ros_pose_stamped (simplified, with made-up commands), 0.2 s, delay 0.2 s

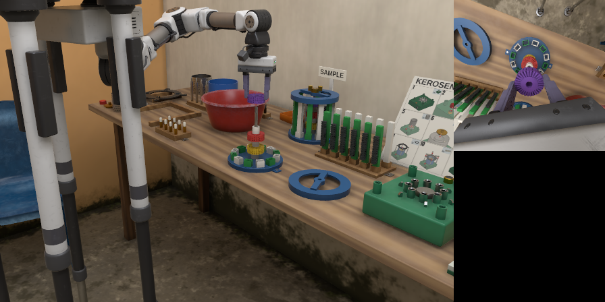R 522 -294 229, 0 -1 -100, -22 98 0, 53. Base. Camera -674 -963 558, 78 51 -35, 55 -84 0
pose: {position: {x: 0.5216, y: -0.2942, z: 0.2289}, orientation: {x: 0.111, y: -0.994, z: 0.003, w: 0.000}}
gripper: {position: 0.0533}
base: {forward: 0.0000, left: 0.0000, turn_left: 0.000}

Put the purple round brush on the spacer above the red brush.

pose: {position: {x: 0.5222, y: -0.2931, z: 0.2164}, orientation: {x: 0.111, y: -0.994, z: 0.002, w: 0.000}}
gripper: {position: 0.0433}
base: {forward: 0.0000, left: -0.0001, turn_left: 0.000}
